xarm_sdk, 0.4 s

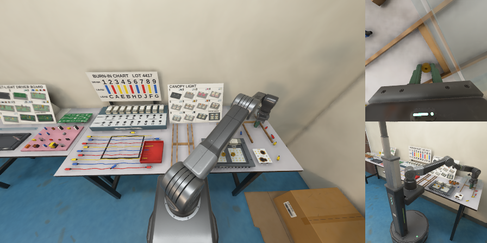R 568 -576 16, 0 0 -100, 90 -44 0, 23. Base. Head 0 45. Camera -86 -3 709, 71 0 -71, 0 -100 0
arm.set_servo_cartesian([568.0, -576.0, 16.5, -179.9, 0.1, 63.9])
arm.set_gripper_position(180)
base.move(0.0, 0.0, 0.0)
head.move(-0.1, 44.9)

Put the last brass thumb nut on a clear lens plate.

arm.set_servo_cartesian([567.2, -575.2, 22.9, -179.8, 0.1, 64.2])
arm.set_gripper_position(113)
base.move(0.0, 0.2, 0.0)
